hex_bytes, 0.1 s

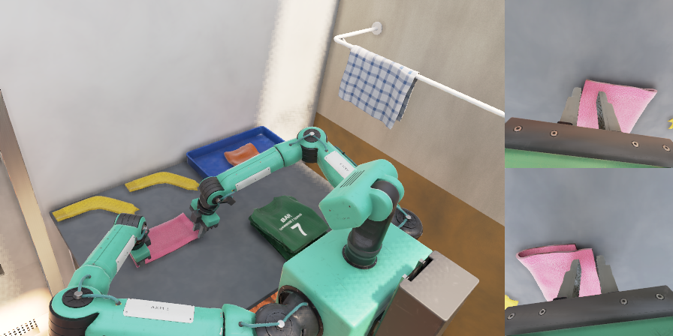R -99 1062 988, -21 98 5, 61 17 -77, 24. L -276 1063 848, 0 97 23, -61 -18 77, 24. Base. Camera 1100, 5 61 79, 100 -9 0

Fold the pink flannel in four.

80C80681E800800800C8580A7F1822800800800C8F800800800
